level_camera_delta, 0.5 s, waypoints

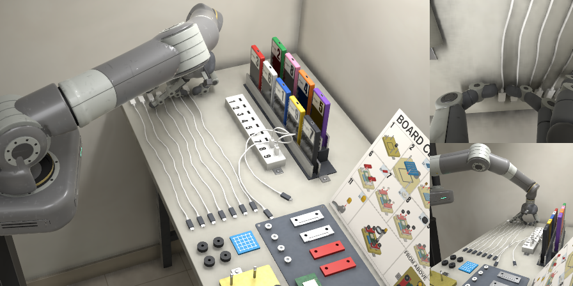R -68 1246 1601, -16 98 13, -93 -11 -35, 14, tips 0 -20 157, 30 124 158, 0 18 160, -30 123 158. Base. Camera 1251, 0 67 74, 100 -1 0

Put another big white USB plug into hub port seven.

R499501500500500500491t500504501i500502498m500495500r500502498 B500500500
